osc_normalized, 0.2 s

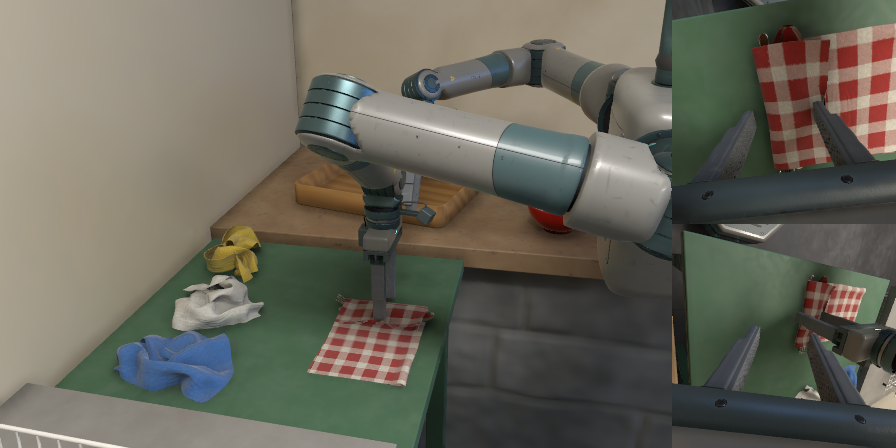R 489 -259 160, 0 57 -82, 0 82 57, 60. L 503 -75 25, 0 0 -100, 0 100 0, 72. Base. Camera 241 1066 694, 27 -88 -39, -96 -28 -4

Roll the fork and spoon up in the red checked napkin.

[0.000, 0.000, 0.000, 0.000, 0.000, 0.000, 0.07, 0.002, -0.004, -0.027, 0.000, 0.000, 0.000, -0.13, 0.000, 0.000, 0.000]
